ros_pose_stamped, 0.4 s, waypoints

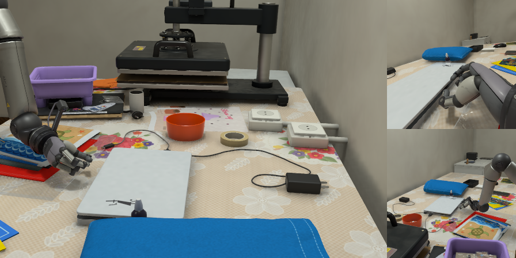R 341 -578 39, 69 -56 -46, -54 -82 19, 17, tips 14 17 91, 14 55 91, 6 37 62, -9 34 55. Camera 5 -1340 430, 59 72 -35, 78 -63 2
pose: {position: {x: 0.3408, y: -0.5777, z: 0.0394}, orientation: {x: 0.831, y: -0.199, z: 0.468, w: 0.227}}
gripper: {position: 0.0171}
thumb: {thumb_x: 0.0138, thumb_y: 0.0166, thumb_z: 0.0906}
index: {index_x: 0.0144, index_y: 0.0555, index_z: 0.0915}
middle: {middle_x: 0.0057, middle_y: 0.0371, middle_z: 0.0619}
ring: {ring_x: -0.0088, ring_y: 0.0340, ring_z: 0.0554}

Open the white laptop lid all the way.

pose: {position: {x: 0.3464, y: -0.5752, z: 0.0359}, orientation: {x: 0.864, y: -0.195, z: 0.399, w: 0.236}}
gripper: {position: 0.0094}
thumb: {thumb_x: 0.0149, thumb_y: 0.0255, thumb_z: 0.0892}
index: {index_x: 0.0154, index_y: 0.0513, index_z: 0.0900}
middle: {middle_x: 0.0057, middle_y: 0.0371, middle_z: 0.0629}
ring: {ring_x: -0.0078, ring_y: 0.0340, ring_z: 0.0554}
